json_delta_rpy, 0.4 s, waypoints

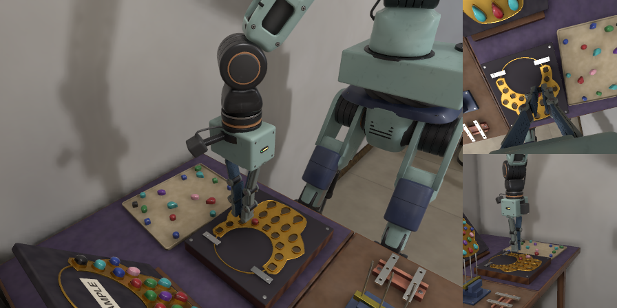R 506 -62 79, 0 -1 -100, -2 -100 1, 11. Base. Camera 843 246 494, -60 -59 -54, -69 72 -3

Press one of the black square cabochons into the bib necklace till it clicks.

{"arm": {"position": {"x": 31.7, "y": 86.2, "z": -10.2}, "rotation": {"roll": 0.5, "pitch": -0.1, "yaw": 0.9}, "grip": 0.05}, "base": {"forward": -0.1, "left": 0.2, "turn_left": 0.0}}
